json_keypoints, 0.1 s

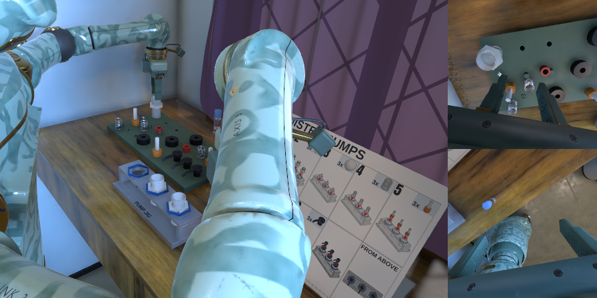R 441 -233 284, 0 0 -100, 0 -100 0, 110. L 484 598 136, -1 -1 -100, 1 -100 1, 46. Base. Camera 275 -570 614, 32 80 -50, 94 -33 8
{"right": {"points": [441.1, -233.4, 403.6, 441.1, -168.4, 283.6, 441.1, -298.4, 283.6]}, "left": {"points": [485.4, 599.6, 255.6, 484.7, 564.8, 136.1, 484.0, 631.2, 135.2]}, "base": [0.0, 0.0, 0.000]}

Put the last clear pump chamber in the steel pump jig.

{"right": {"points": [441.3, -233.4, 403.5, 441.2, -168.4, 283.5, 441.2, -298.4, 283.5]}, "left": {"points": [493.2, 645.7, 251.2, 493.0, 612.5, 131.2, 492.3, 679.0, 131.2]}, "base": [-0.1, -0.1, 0.000]}
